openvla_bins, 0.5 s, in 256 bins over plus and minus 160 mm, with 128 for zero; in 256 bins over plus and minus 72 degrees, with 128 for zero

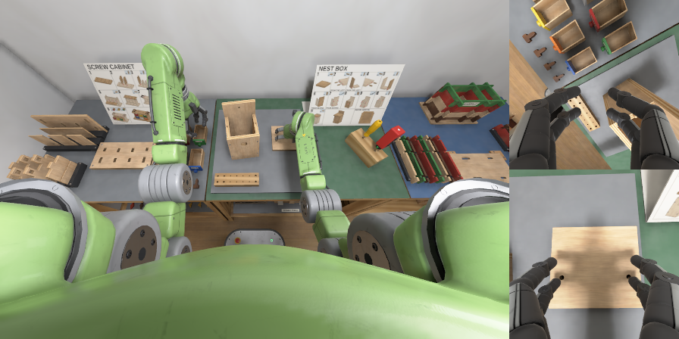R 177 -176 881, -1 -2 100, 100 -1 1, 108, tips 18 -62 146, 18 62 147, -18 63 146, -18 -62 146. L -230 -166 659, 1 42 91, 50 -79 36, 39, tips 18 28 146, 18 -28 146, -18 -28 147, -18 28 147. Base. Head 0 65. Camera 787, 0 -42 -91

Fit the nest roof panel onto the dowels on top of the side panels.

124 126 126 123 135 144 255 128 119 128 128 137 128 128 137 128 128 119 128 128 128 128 128 128 128 80 128 128 128 128 128 128 128 128 128 128 128 128 128 128 128 128 128
